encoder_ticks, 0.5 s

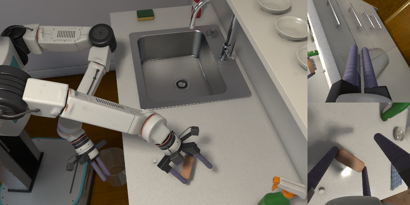R joints 141 4 7 85 -42 -27 152, 827 -258 987, 63 -16 -76, 74 -20 65, 102. L joints 94 6 73 114 14 70 2, 494 -247 838, 55 -54 -64, -71 12 -70, 15. Torso joints 639. Camera 709 -664 1861, -3 61 -79, 100 5 0
3650,2092,2132,3014,1570,1737,3783,102,3113,2117,2877,3347,2205,2840,2068,15,639

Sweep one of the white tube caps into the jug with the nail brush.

3754,2085,2136,3200,1489,1859,3752,84,3113,2117,2876,3346,2204,2840,2068,1,640
